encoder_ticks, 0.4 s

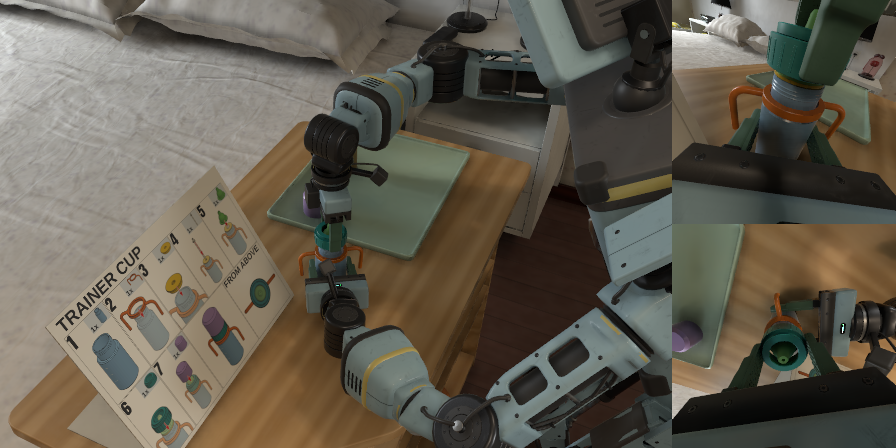R joints 113 10 -89 73 87 -90 -140, 562 -23 135, 1 0 -100, -39 92 -1, 57. L joints 71 26 -68 80 133 -25 93, 564 -30 48, 29 -94 -18, -96 -29 0, 59. Torso joints 411. Base. Camera 383 963 996, 13 -76 -64, -99 -17 0
3337,2165,1035,2883,3033,1028,453,57,2850,2349,1276,2958,3565,1768,3111,59,411,0,0,2048

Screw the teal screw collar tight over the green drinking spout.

3338,2165,1037,2884,3035,1025,454,47,2850,2348,1275,2956,3565,1768,3110,49,411,0,0,2048
